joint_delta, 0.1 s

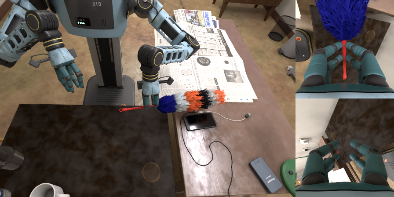R joints 59 25 -47 126 -133 99 28, 468 -17 263, 57 34 -75, -51 -58 -64, 25, tips 19 -21 130, 19 21 130, -19 21 130, -19 -21 130. L joints 45 53 -36 119 -124 105 51, 484 267 165, 32 8 -95, 94 11 32, 4, tips 19 8 131, 19 -12 131, -19 -11 131, -19 9 130. Torso joints 575. Camera 830 189 755, -54 10 -84, 4 99 9

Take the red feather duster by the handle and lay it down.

R551470395451451522721505t500498501i500502501m500502501r500498501 L595404388455497503542496t500490496i500516493m500514494r500488494
